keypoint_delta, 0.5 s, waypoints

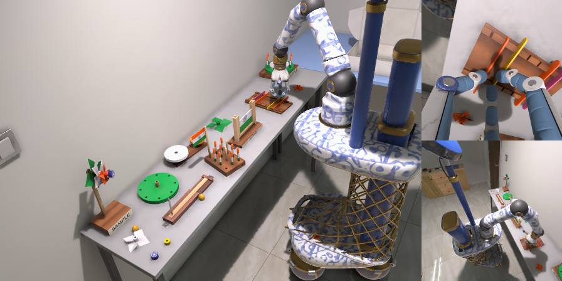R 254 1029 1766, -1 100 0, -76 -1 65, 16, tips 0 -17 147, 14 8 147, -14 8 146. Base. Camera 1106, -6 59 81, 99 11 0

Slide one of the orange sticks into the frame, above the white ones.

R508517509496500506503500500t500500500i500500500m500499500 B500500500
